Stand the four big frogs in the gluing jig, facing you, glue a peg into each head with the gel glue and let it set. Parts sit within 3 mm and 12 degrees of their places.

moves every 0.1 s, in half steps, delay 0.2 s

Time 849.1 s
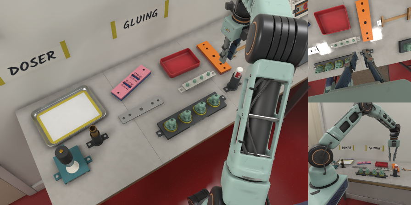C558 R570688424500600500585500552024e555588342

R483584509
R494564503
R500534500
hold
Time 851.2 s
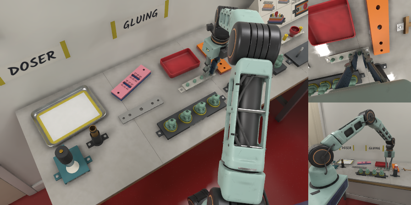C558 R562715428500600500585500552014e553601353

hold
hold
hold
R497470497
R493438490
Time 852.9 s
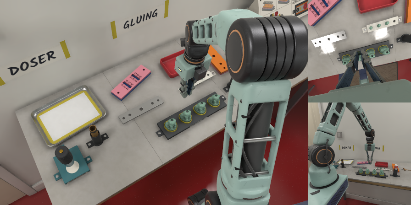C558 R530695385500600501585499552011e540570319

R456512439
R473514464
R490512485
hold
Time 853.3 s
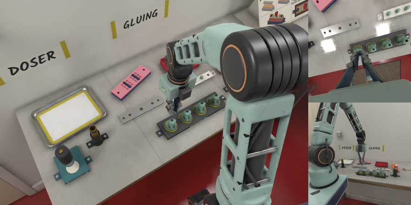C558 R519697370501600501585499552011e536566310

hold
hold
hold
hold
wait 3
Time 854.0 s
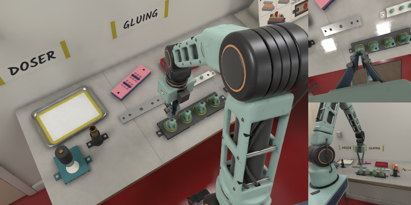C558 R519698369500600500585500552011e536566310

R505506491
R509510484
R508510488
R503508497
R500508500
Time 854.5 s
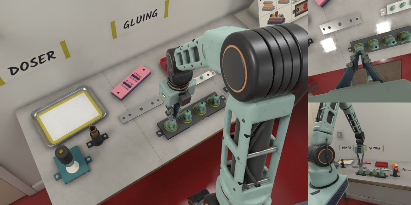C558 R520699367500600500585500552011e536565309

R500508500
R500508500
R500508500
R500512500
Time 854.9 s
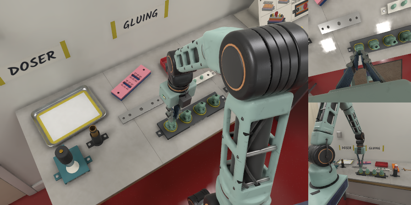C558 R520701367500600500585500552011e536566310

R500514500
R500510500
hold
hold
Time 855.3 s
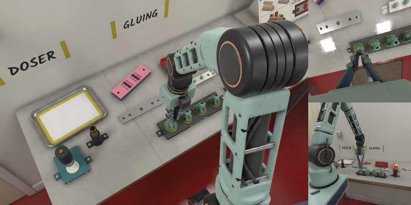C558 R520704367500600500585500552011e535567312

hold
R500500500500500500513
hold
R500500500
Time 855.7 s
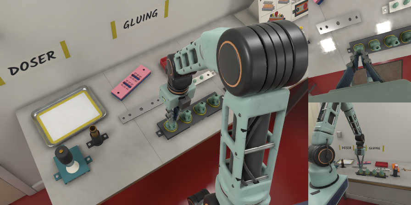C558 R520704367500600500585500552011e535567313

hold
hold
hold
R502484504
R505468510
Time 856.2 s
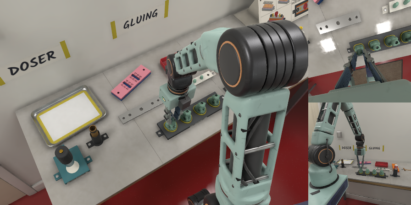C558 R520704367500600500585500552024e535567312

R519466532
R534474557
R545484578
R552490588
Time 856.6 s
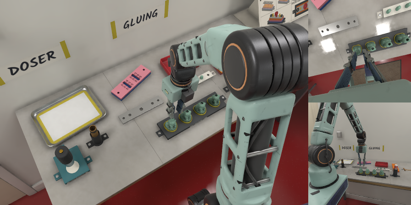C558 R523698372500600500585500552024e537566311

R555496590
R554500592
R552502590
R554504592
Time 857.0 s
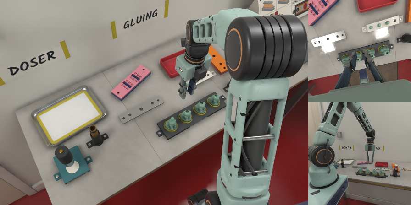C558 R534696391500600499585500552024e540571321

R555512590
R552520588
R548534581
R539546567
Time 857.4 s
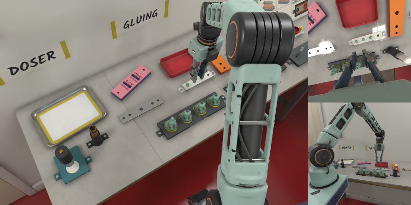C558 R546698411500600499585500552024e544580335

R527552544503500500500
R512548522
R503530506
hold
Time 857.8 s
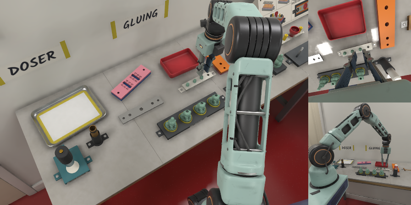C558 R554707423500600499585501552024e548593347

hold
R500500500
hold
hold
hold
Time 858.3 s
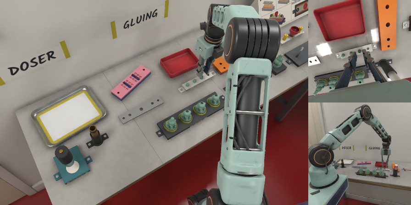C558 R554710423500600500585500552024e548595349

R500514500
R500526500
R500528500
R500518500
R500508500
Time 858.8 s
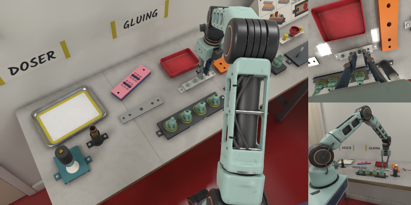C558 R554713423500600500585500552024e548596350

R500504500
hold
R500500500500500500483
hold
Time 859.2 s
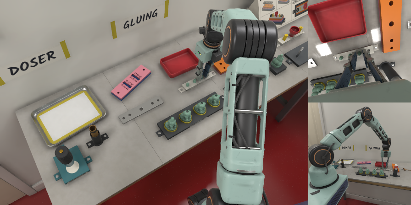C558 R554715423500600500585500552024e549597350

hold
hold
hold
hold
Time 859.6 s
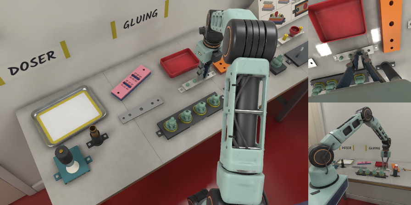C558 R554715423500600500585500552011e549597350

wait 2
R499472499
R497444494
R489426479
R483426462
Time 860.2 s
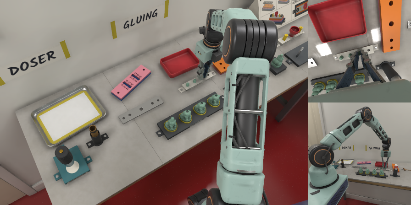C558 R554713423500600500585500552011e548596350

R473438441
R464458425
R459476415
R458488411
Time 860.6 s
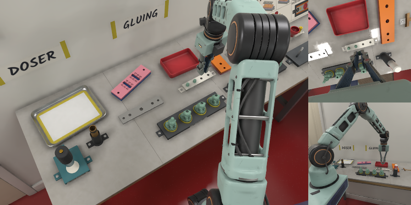C558 R550698415500600501585499552011e546584339

R458496411
R459500409
R461504413
R462508420
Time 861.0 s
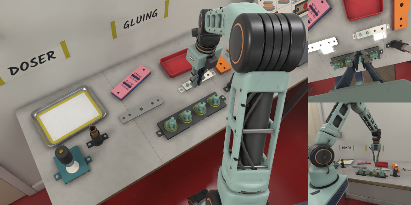C558 R541695396500600501585499552011e542573325

R473512444
R485514469
R495510487
R498506496
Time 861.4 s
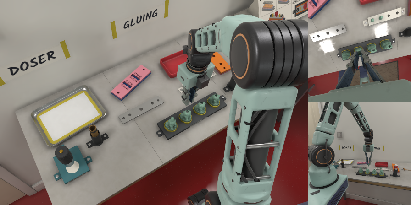C558 R533696380500600501585499552011e540568315

hold
hold
hold
hold
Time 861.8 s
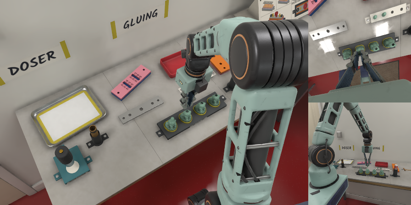C558 R533698378500600500585500552011e540568315

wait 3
R505506491
R512512484
R511512488
R504508496
R500508500
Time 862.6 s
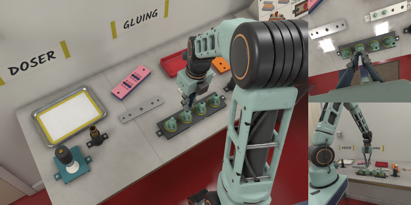C558 R534699377500600500585500552011e540567315

R499506501
R500506500
R500508500
R500512500
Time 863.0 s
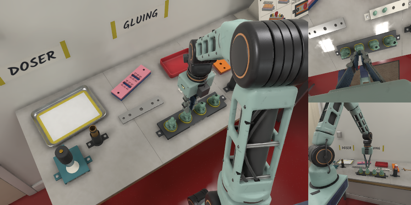C558 R534701376500600500585500552011e540568316

R500516500
hold
hold
hold
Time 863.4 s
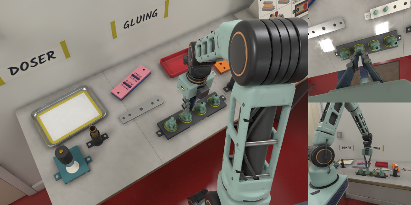C558 R534704376500600500585500552011e540569317

R500500500500500500513
hold
hold
hold
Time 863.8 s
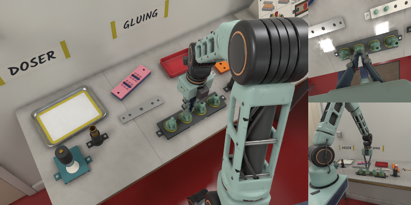C558 R534704376500600500585500552013e540569318

hold
hold
R502482504
R503464514
R510462542
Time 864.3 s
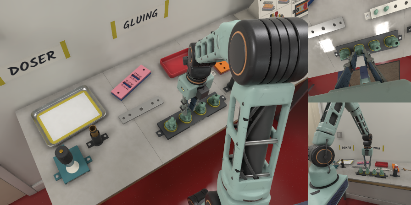C558 R534704376500600500585500552024e540569317

R519472573
R525486593
R528494601e516538565
R529504604
